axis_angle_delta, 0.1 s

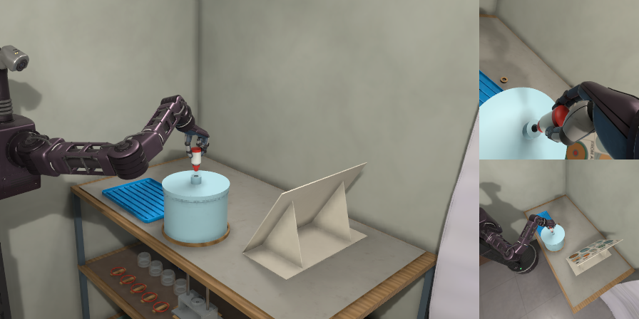R 500 -372 292, 0 0 -100, 100 -10 1, 25, tips 12 19 104, 20 56 105, 6 58 105, -9 35 47, -18 35 43. Base. Camera -580 -1456 835, 72 60 -34, 65 -76 4

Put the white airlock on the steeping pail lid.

position: 0.0 0.1 -0.6; rotation: -0.05 1.00 0.00 0.7; gripper: 1.0; thumb: 0.1 1.9 -0.5; index: -0.1 -0.9 -0.2; middle: 0.0 -1.0 -0.3; ring: 0.0 0.0 0.0; little: 0.0 0.0 0.0
base: 0.0 0.0 0.0
